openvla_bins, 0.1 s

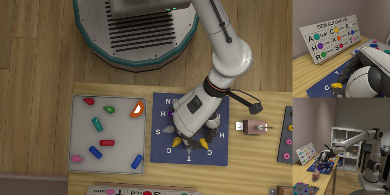R 161 125 960, 28 53 80, -88 47 -1, 6, tips 22 47 177, 22 84 178, 9 65 89, -14 60 80, -31 60 72. Base. Camera 1011, 0 -7 -100

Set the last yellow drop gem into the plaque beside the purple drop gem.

128 128 130 128 128 128 0 128 128 128 128 128 128 128 128 128 128 128 128 128 128 128 128 128 128
